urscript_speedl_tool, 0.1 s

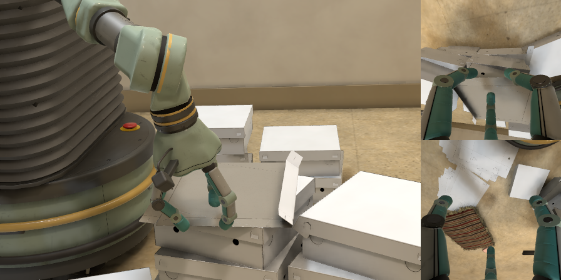R -465 252 885, 0 100 0, 99 0 -17, 142, tips 0 -82 147, 71 41 147, -71 41 147. L -32 401 841, 19 97 14, -96 22 -20, 56, tips 0 36 147, 31 -18 147, -31 -18 147. Camera 710, -2 33 94, 100 7 0

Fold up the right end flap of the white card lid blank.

speedl(in_tool([0.000, 0.000, 0.000, 0.00, 0.00, 0.00]), a=5) # right
rq_move(0) # right
set_thumb([0.000, 0.000, 0.000]) # right
set_index([0.000, 0.000, 0.000]) # right
set_middle([0.000, 0.000, 0.000]) # right
speedl(in_tool([-0.025, -0.005, 0.030, 0.05, -0.12, -0.02]), a=5) # left
rq_move(155) # left
set_thumb([0.000, 0.000, 0.000]) # left
set_index([0.000, 0.000, 0.000]) # left
set_middle([0.000, 0.000, 0.000]) # left
